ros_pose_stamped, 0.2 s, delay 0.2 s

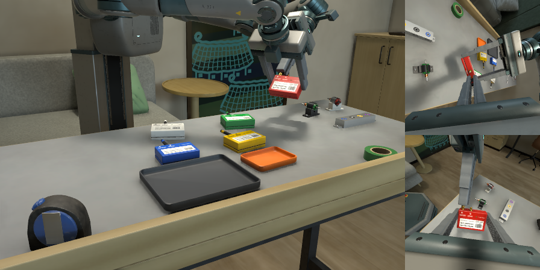R 762 -252 909, 7 64 -76, 99 -12 -1, 79. L 737 -218 935, -10 -76 -64, -24 -61 76, 7. Camera 992 -1201 1095, -43 84 -34, 89 46 0
right_pose: {position: {x: 0.7616, y: -0.2521, z: 0.9094}, orientation: {x: -0.702, y: -0.623, z: -0.256, w: 0.233}}
right_gripper: {position: 0.0790}
left_pose: {position: {x: 0.7368, y: -0.2176, z: 0.9354}, orientation: {x: 0.897, y: -0.129, z: 0.005, w: 0.423}}
left_gripper: {position: 0.0066}

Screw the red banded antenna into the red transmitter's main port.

right_pose: {position: {x: 0.7613, y: -0.2534, z: 0.9096}, orientation: {x: -0.701, y: -0.624, z: -0.254, w: 0.234}}
right_gripper: {position: 0.0656}
left_pose: {position: {x: 0.7370, y: -0.2163, z: 0.9360}, orientation: {x: 0.899, y: -0.130, z: 0.007, w: 0.419}}
left_gripper: {position: 0.0250}
